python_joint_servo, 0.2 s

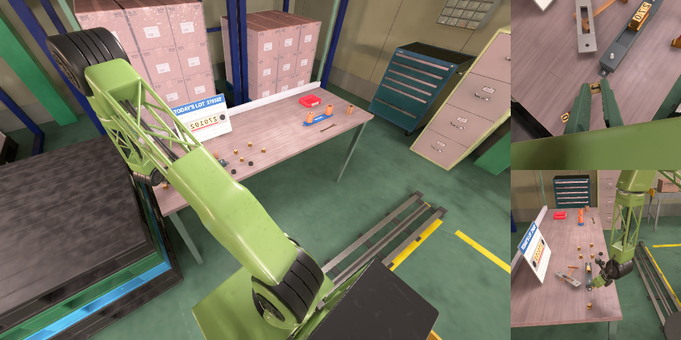R joints -12 54 121 -110 39 -11, 813 20 78, 40 -52 -76, -76 -65 4, 18. Torso joints 816. Base. Camera 2 145 886, 53 -42 -73, -62 -78 0
arm.servo_j([-0.218, 0.941, 2.111, -1.914, 0.680, -0.197])
arm.gripper.move(0.018)
torso.move(0.816)
base.move(0.000, 0.000, 0.000)

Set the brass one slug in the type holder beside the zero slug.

arm.servo_j([-0.206, 0.945, 2.096, -1.851, 0.681, -0.216])
arm.gripper.move(0.010)
